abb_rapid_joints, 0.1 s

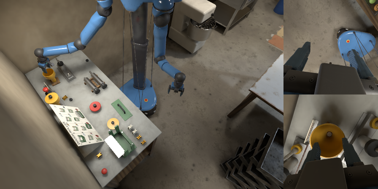R joints 54 39 59 -7 -88 31, 419 -733 190, 1 -22 -97, -100 -7 1, 54. L joints 40 2 113 0 -115 -40, 351 441 174, 0 0 -100, 0 -100 0, 94. Torso joints 833. Base. Camera 1135 342 1380, -50 -12 -86, -26 97 1
T_ROB_R: MoveAbsJ [54.2,39.0,59.4,-7.2,-87.5,31.5], vmax, fine, tool0;
T_ROB_R: g_MoveTo 53.8;
T_ROB_L: MoveAbsJ [39.8,2.0,113.3,0.0,-115.2,-39.7], vmax, fine, tool0;
T_ROB_L: g_MoveTo 94.0;
Set_torso [833.1];
Set_base [0.0,0.0,0.0];

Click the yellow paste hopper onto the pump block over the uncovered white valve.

T_ROB_R: MoveAbsJ [54.1,38.6,59.1,-6.0,-84.5,23.9], vmax, fine, tool0;
T_ROB_L: MoveAbsJ [39.8,1.9,113.3,0.0,-115.2,-39.8], vmax, fine, tool0;
Set_base [0.0,-0.1,0.0];
